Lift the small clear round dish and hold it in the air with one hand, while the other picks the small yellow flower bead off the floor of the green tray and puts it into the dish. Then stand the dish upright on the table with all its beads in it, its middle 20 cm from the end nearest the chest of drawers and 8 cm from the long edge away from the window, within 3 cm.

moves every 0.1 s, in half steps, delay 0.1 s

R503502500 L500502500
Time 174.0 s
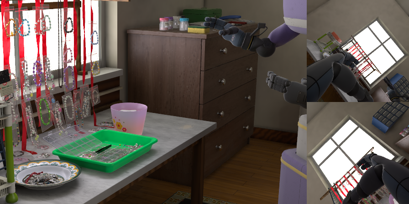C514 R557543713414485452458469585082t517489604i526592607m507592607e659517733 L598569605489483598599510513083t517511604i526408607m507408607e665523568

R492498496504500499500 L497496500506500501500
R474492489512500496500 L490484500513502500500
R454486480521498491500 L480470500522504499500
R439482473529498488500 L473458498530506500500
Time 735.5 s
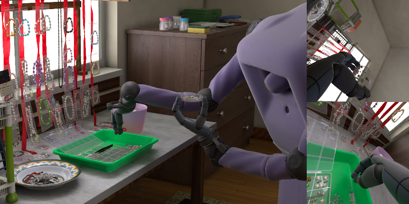C514 R470643721501600502465498594000t516539604i526543606m507543606e554611711 L532590623500400500600500494060t517498606i526422607m507422607e605621573

hold
hold
hold
hold
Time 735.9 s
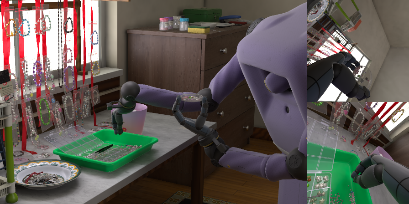C514 R470643721501600502465498594000t516539604i526543606m507543606e554611711 L532590623500400500600500494060t516498606i526422607m507422607e605621573

hold
hold
hold
hold
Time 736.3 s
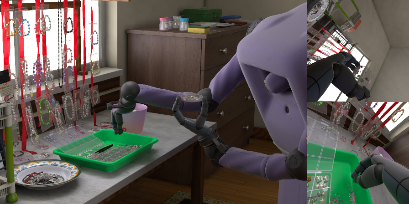C514 R470643721501600502465498594000t516539604i526543606m507543606e554611711 L532590623500400500600500494060t516498606i526422607m507422607e605621573

hold
hold
hold
hold
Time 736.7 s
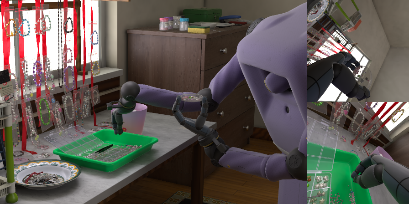C514 R470643721501600502465498594000t516539604i526543606m507543606e554611711 L532590623500400500600500494060t516498606i526422607m507422607e605621573

hold
hold
hold
hold
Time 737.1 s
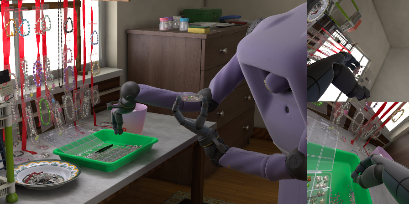C514 R470643721501600502465498594000t516539604i526543606m507543606e554611711 L532590623500400500600500494060t516498606i526422607m507422607e605621573

Lt501489500
hold
hold
hold
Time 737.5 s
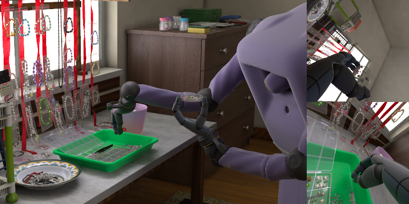C514 R470643721501600502465498594000t516539604i526543606m507543606e554611711 L532590623500400500600500494060t517497606i526422607m507422607e605621573

hold
hold
hold
hold
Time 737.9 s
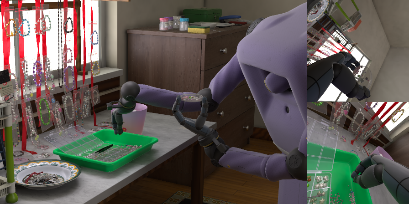C514 R470643721501600502465498594000t516539604i526543606m507543606e554611711 L532590623500400500600500494060t517497606i526422607m507422607e605621573

hold
hold
hold
hold
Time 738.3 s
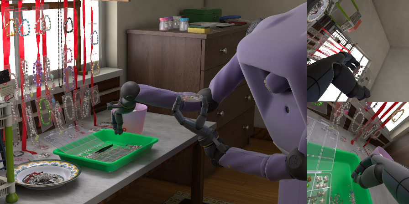C514 R470643721501600502465498594000t516539604i526543606m507543606e554611711 L532590623500400500600500494060t517497606i526422607m507422607e605621573

hold
hold
hold
hold
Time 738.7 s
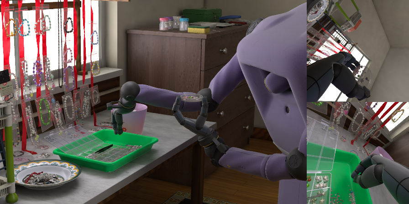C514 R470643721501600502465498594000t516539604i526543606m507543606e554611711 L532590623500400500600500494060t517497606i526422607m507422607e605621573

hold
hold
hold
hold
